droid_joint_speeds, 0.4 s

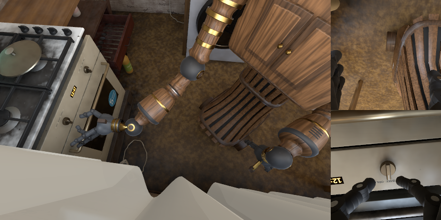R joints 25 -5 52 72 48 -162, 749 -338 699, 74 -68 2, 68 74 0, 31, tips 0 -26 145, 23 100 131, 0 24 147, -23 100 131. L joints -35 0 121 0 -101 90, 171 237 519, -25 0 -97, 0 -100 0, 126, tips 0 76 145, 23 -74 147, 0 -74 147, -23 -74 147. Torso joints 597. Camera 540 65 1333, -17 -33 -93, -81 59 -6

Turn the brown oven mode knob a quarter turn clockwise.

[0.12, -0.03, -0.15, 0.04, 0.11, -0.03, 0.75, 0.000, 0.000, 0.000, 0.000, 0.000, 0.000, 0.000, 0.000, 0.000, 0.000, 0.000, 0.000, 0.00, 0.00, 0.00, 0.00, 0.00, 0.00, 0.00, 0.000, 0.000, 0.000, 0.000, 0.000, 0.000, 0.000, 0.000, 0.000, 0.000, 0.000, 0.000, 0.000]
